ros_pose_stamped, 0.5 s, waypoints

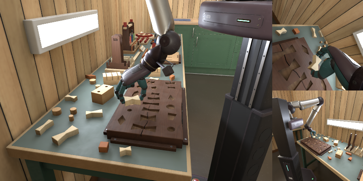R 348 -154 94, -5 -23 -97, 98 -22 1, 52, tips 16 13 124, 24 80 126, 7 80 125, -10 42 59, -21 41 53. Base. Camera 583 432 429, -36 -83 -43, -92 40 -1
pose: {position: {x: 0.3481, y: -0.1543, z: 0.0939}, orientation: {x: 0.775, y: 0.621, z: -0.091, w: 0.076}}
gripper: {position: 0.0524}
thumb: {thumb_x: 0.0156, thumb_y: 0.0128, thumb_z: 0.1242}
index: {index_x: 0.0236, index_y: 0.0800, index_z: 0.1257}
middle: {middle_x: 0.0066, middle_y: 0.0803, middle_z: 0.1252}
ring: {ring_x: -0.0097, ring_y: 0.0421, ring_z: 0.0588}
little: {little_x: -0.0215, little_y: 0.0407, little_z: 0.0530}
base: {forward: 0.0000, left: 0.0000, turn_left: 0.000}

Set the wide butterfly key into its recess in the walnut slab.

pose: {position: {x: 0.3143, y: -0.0872, z: 0.0800}, orientation: {x: 0.856, y: 0.502, z: -0.106, w: 0.063}}
gripper: {position: 0.0374}
thumb: {thumb_x: 0.0153, thumb_y: 0.0188, thumb_z: 0.1243}
index: {index_x: 0.0229, index_y: 0.0768, index_z: 0.1253}
middle: {middle_x: 0.0066, middle_y: 0.0781, middle_z: 0.1254}
ring: {ring_x: -0.0098, ring_y: 0.0422, ring_z: 0.0588}
little: {little_x: -0.0215, little_y: 0.0406, little_z: 0.0539}
